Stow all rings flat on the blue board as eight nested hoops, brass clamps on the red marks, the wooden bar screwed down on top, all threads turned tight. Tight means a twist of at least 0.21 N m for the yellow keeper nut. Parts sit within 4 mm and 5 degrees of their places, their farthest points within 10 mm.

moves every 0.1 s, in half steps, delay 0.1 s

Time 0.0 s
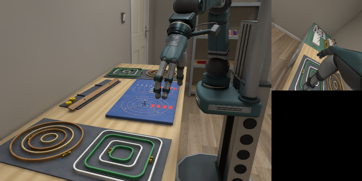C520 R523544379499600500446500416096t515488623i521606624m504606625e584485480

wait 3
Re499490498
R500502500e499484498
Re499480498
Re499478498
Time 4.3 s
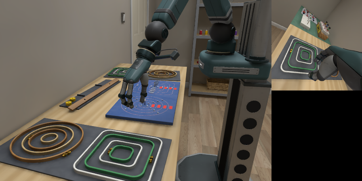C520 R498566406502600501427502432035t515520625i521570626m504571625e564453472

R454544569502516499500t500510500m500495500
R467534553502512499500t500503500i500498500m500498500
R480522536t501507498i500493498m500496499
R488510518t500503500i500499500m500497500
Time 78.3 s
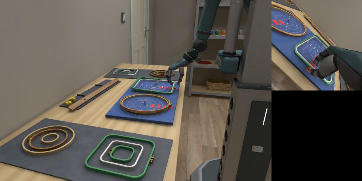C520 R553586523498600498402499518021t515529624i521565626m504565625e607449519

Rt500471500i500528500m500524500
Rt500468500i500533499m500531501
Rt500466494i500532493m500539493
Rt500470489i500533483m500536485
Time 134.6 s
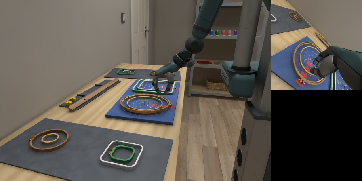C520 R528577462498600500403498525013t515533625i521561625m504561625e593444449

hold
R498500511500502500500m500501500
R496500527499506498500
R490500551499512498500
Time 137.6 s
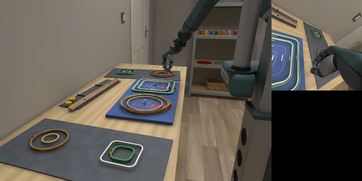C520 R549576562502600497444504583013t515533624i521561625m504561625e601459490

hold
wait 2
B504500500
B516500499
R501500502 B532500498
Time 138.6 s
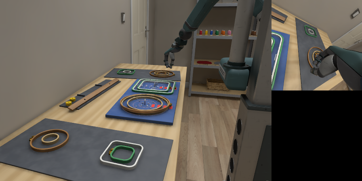C520 R554576579502600497445504583013t515533624i521561625m504561625e606459508

B529500498
B513500499
hold
hold
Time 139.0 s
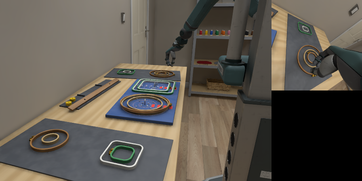C520 R558576593502600496445504584013t515533624i521561625m504561625e609459521

hold
hold
hold
hold
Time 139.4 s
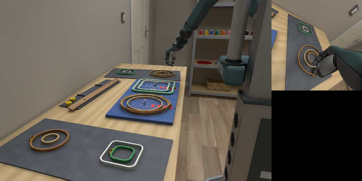C520 R558576593502600497445504584013t515533624i521561625m504561625e609459520

hold
hold
hold
R499514498
R499532498
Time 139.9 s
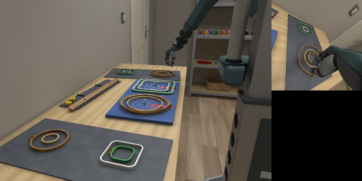C520 R558576592502600497445504584013t515533624i521561625m504561625e609459520

R497554499503500501500
R497570497505498502500
R497566497
R499552498503500503500
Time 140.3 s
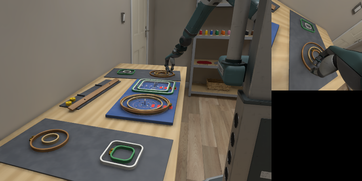C520 R557586592501600498445502583013t515533624i521561625m504562625e606465524

R500534500
R502522499
R500510500
hold
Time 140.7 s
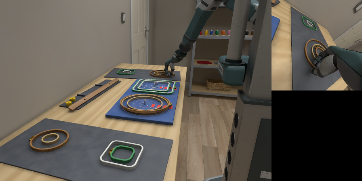C520 R557594592500600500445500583013t515533624i521561625m504561624e604470527

Rm500501501
Rt500505500i500495500m500497501
hold
Rt500505500i500495500m500496500
Rt500506500i500495500m500495500
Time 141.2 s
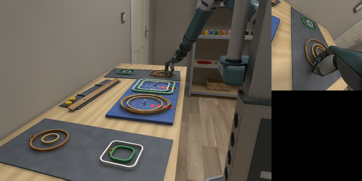C520 R557595592500600500445500583007t515536625i521557626m504558625e604470527

Ri500494500m500495500
Ri500499499m500495500
Rt500506498i499496498m500499499
Rt501512496i499493497m500498498
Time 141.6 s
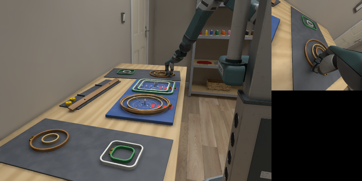C520 R557594592500600500445500583002t515537626i522554626m504554626e604470527

Rt502518493i499489496m500496497
Rt502519493i499488496
hold
Rm500495498
hold
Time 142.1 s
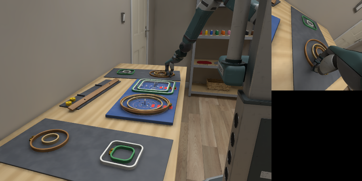C520 R557595592500600500445500583000t515539625i521554626m504555625e604470527

R502492499503500501500
R502480499
R501462502503500503500
R500448500503500503500
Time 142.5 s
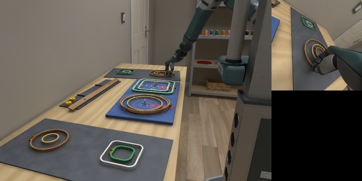C520 R557593592499600501445499583000t515539625i521553626m504555625e605469527

R499434498505500502500
R496428491503498503500
R492438473503496501500
R485452456502492499500
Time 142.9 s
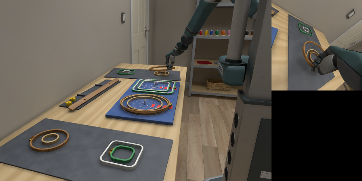C520 R556580591497600504444495583000t515539625i521554626m504555626e608461521

R481466439500490500500
R479474429500490500500
R484482442500492500500
R490490463500494500500
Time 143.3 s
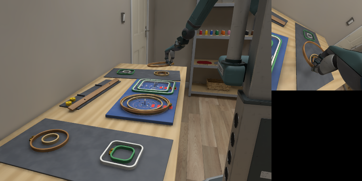C520 R554572581497600505440494580000t515539625i521554626m504555626e610453512

R495496481t502517494i499489495m501493496
hold
hold
hold
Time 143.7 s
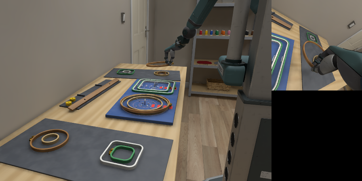C520 R552570574497600504437494577000t515539625i521553626m504555625e610451509

hold
B498500499
B493500499
B485500499
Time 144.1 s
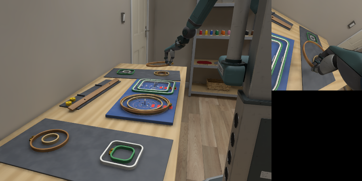C520 R552570574497600504437495577000t515539625i521553626m504555625e610451509

R499498498 B477500499
B469500499
B462500499
B456500498
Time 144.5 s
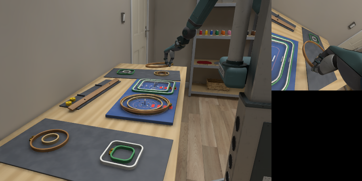C520 R550570568497600504437495578000t515539625i521553626m504555625e608451500

B450500497
B444500497
B439500497
B435500497
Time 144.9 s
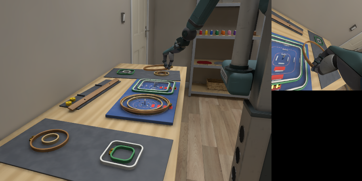C520 R546570546497600504438495578000t515539625i521553626m504555625e603451480

B432500496
B430500496
B428500496
B428500496
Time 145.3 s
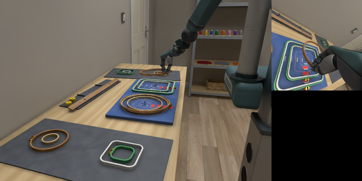C520 R540570522497600504438495578000t515539625i521553626m504555625e596451453

B428500496
B430500496
B432500496
B434500496
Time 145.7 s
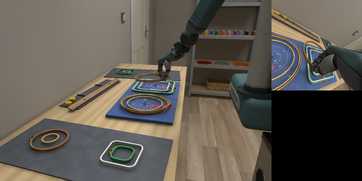C520 R532570490497600504439494579000t515539625i521553626m504555625e588451423

B438500497
B443500497
B449500497
B455500497
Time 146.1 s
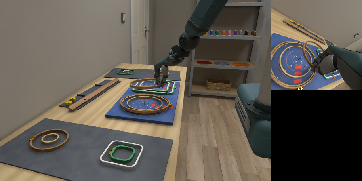C520 R526570465497600505440494580000t515539625i521553626m504555625e581451398

B461500498
B467500499
B475500499
B483500499
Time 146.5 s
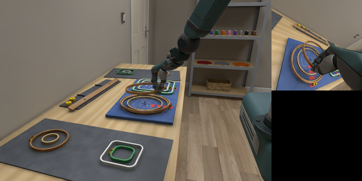C520 R522570450497600505440494580000t515539625i521553626m504555625e577451381

B492500500
hold
hold
hold
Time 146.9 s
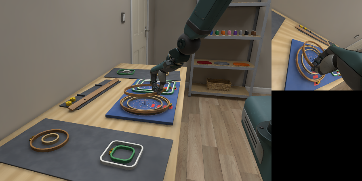C520 R521570445497600505441494580000t515539625i521553626m504555625e575451377

Rt503517494
hold
hold
hold
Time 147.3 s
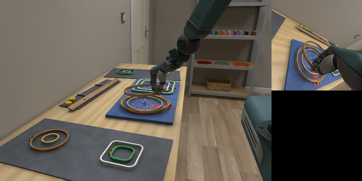C520 R521570445497600504441494580000t515539625i521553626m504555625e575451377

hold
hold
R501512508
R502526516500502500500
R502544527500504500500
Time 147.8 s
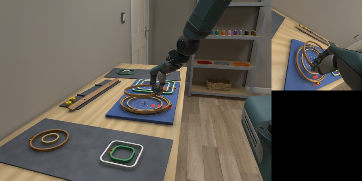C520 R521572446497600505441494580000t515539625i521553626m504555625e575451378

R502554533500504500500
R501552525500504500500
R502544512
R503536501499500498500
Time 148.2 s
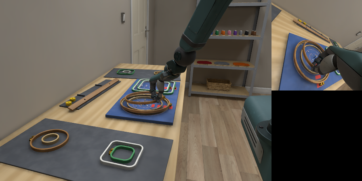C520 R521583451497600504443495582000t515539625i521553626m504555625e571459385

R504530499497500497500
R501522497
R501516497497500499500t502513496i499492497m500494497
R501508497t501504499i500497499m500498499
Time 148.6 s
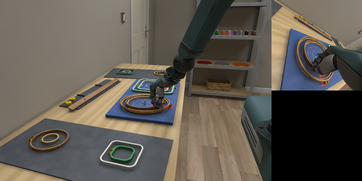C520 R521589451499600502443497582000t515539625i521553626m504555625e570463388

Rt500499500i500501500m500501500
Rt500497500i500504500m500504501
Rt500496500i500505500m500506501
Rt500495499i500507500m500508500
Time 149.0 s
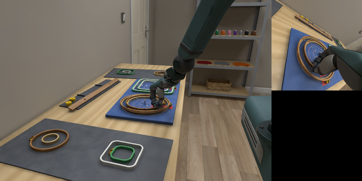C520 R521589451499600502443498582005t515536625i521556626m504557625e569464388

Ri500504500m500504500
R500500500t500499500m500501500
Rm500499500
R500492500
R500486500m500499500
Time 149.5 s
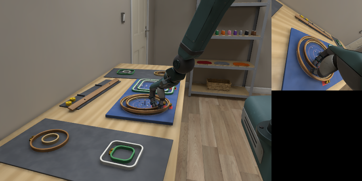C520 R521589451499600502443498582014t515532625i521561626m504562625e569464388

R500482500
R500484500
hold
hold
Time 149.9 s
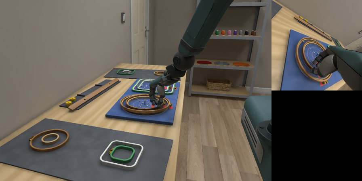C520 R521586451499600502443498582013t515533625i521561626m504561625e570462387

hold
Rt500488500i500512500m500512500
R502498499t500476500i500524500m500522500
Rt500467499i500532500m500527500
